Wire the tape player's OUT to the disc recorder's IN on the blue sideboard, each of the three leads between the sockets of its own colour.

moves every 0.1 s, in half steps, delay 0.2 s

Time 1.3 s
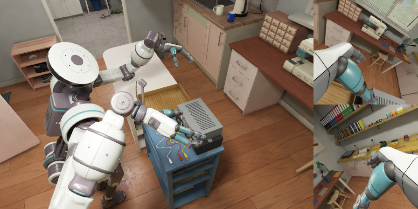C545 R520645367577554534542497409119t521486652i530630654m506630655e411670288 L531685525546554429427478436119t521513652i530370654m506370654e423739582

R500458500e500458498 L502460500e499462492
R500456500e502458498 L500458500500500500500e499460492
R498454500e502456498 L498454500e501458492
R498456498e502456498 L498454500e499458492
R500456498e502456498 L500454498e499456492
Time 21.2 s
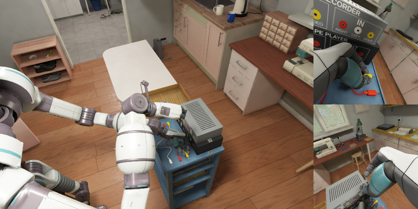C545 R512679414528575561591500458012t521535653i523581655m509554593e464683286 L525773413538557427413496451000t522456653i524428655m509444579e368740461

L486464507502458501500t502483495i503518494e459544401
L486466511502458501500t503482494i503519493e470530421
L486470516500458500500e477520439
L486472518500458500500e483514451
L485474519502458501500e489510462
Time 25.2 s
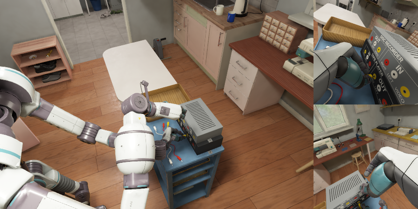C545 R512679414528574561591500458012t521535653i523581655m509554593e463683286 L521764438576560525534496406000t524455653i525428655m509444578e382739433

L513500501502496496500t501486496i502516495
Lt502484495i503518494e515492507
L510502502501498498500t503483494i504521492
Lt503481493i504523491e510492511
Lt503480493i504522491
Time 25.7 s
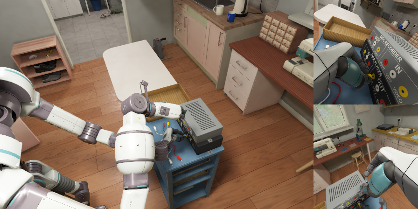C545 R512679414528574561591500458012t521535653i523581655m509554593e463683286 L523764438576558528537497407000t523454653i524428656m509444578e384738432

Lt503486495i502515494m500500501
Lt504486495
Lt502489496i501512495
L502504501t501496499i501504499
L500504500t501500500i501500500m500500499
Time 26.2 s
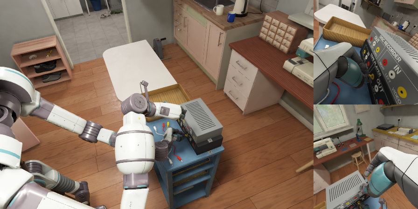C545 R512679414528574561591500458012t521535653i523581655m509554593e463683286 L523764438576558529537496407000t523451652i525433654m509444579e386737434

Lt500501500i501500500
Li500499500
Lt500501500
L500502500501500498500t500503500i500497500
L498504499504502491500t499507500i499493500m500501504
L494508499506506483500t499508500i498491500m500501507
L486514496508506477500t499505500i498491500m500500507
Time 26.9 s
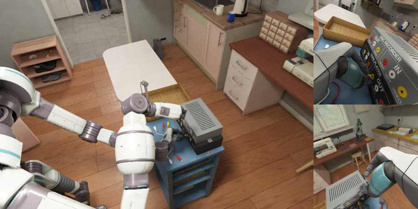C545 R512679414528575561591500458012t521535653i523581655m509554593e463683286 L523764438578555529537497407000t523456652i525429654m509444579e385738434

L481514494509506475500t499502501i498494500m500503506
L483512494509508475500i500499501m500502505
L490508498507508479500i500502501m500500506
L496504498504504486500
Lm500499503
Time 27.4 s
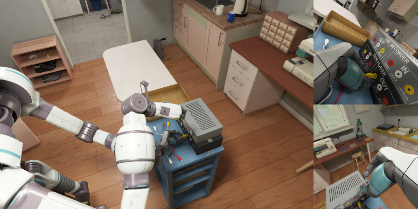C545 R512679414528574561591500458012t521535653i523581655m509554593e464683286 L520766437588538527531497405007t521461653i523420655m509447589e377742437

hold
hold
L499502502t500498500i500504500
L499504502t500494500i501507500
Li500502500
Lt500495500i500500499
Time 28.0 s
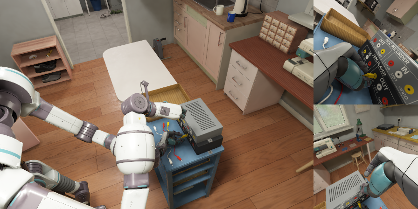C545 R512679414528574561591500458012t521535653i523581655m509554593e463683286 L520767437590534527530496405004t521460653i523424656m509446593e376742438

L502500501t500495498i501508498
Lt501495498i502511498m500500497
Lm500500496
Lt501494498m500500496
L503498499t501493498m500500497
